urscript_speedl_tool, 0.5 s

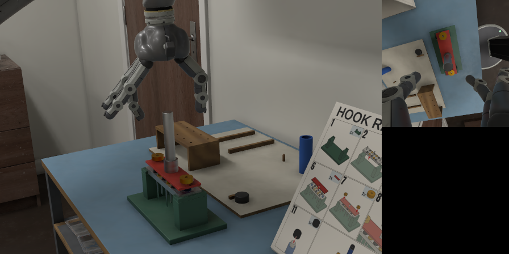R -65 306 1098, 2 100 1, -98 2 -18, 107, tips 0 -71 176, 30 121 160, 0 60 178, -30 125 157. Base. Camera 540, -2 31 95, 100 5 0

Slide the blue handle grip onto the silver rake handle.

speedl(in_tool([-0.040, -0.173, -0.078, 0.14, 0.00, -0.97]), a=5)
rq_move(136)
set_thumb([0.000, 0.025, -0.001])
set_index([0.000, 0.000, 0.000])
set_middle([0.000, -0.038, -0.030])
set_ring([0.000, 0.000, 0.000])
set_base([0.000, 0.000, 0.000])
